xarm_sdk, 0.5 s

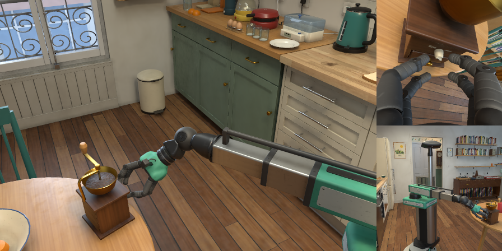R 118 850 813, -41 67 -62, 43 74 52, 31, tips 18 -24 146, 18 23 146, -18 23 146, -18 -23 146. Camera -544 415 1500, 81 28 -52, 31 -95 -2
arm.set_servo_cartesian([118.4, 849.5, 812.8, 140.0, -36.1, 176.1])
arm.set_gripper_position(209)
arm.move_thumb(18.4, -23.6, 146.1)
arm.move_index(18.4, 23.5, 146.4)
arm.move_middle(-18.4, 23.5, 146.4)
arm.move_ring(-18.4, -23.5, 146.4)

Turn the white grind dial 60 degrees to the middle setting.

arm.set_servo_cartesian([115.1, 851.2, 812.8, 140.0, -36.1, 176.1])
arm.set_gripper_position(67)
arm.move_thumb(18.4, -12.6, 146.1)
arm.move_index(18.4, 11.7, 146.4)
arm.move_middle(-18.4, 11.7, 146.4)
arm.move_ring(-18.4, -12.2, 146.4)
